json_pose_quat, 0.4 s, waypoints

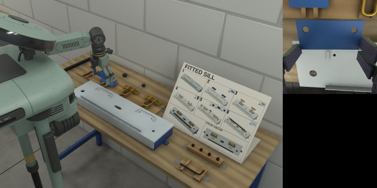R 586 234 117, 7 6 -100, 14 -99 -5, 99. Base. Camera -156 -898 976, 54 60 -59, 75 -67 1
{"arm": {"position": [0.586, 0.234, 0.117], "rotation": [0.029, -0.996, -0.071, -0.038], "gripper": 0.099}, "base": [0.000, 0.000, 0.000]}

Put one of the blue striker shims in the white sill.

{"arm": {"position": [0.577, 0.189, 0.100], "rotation": [-0.002, -0.998, -0.067, -0.001], "gripper": 0.093}}
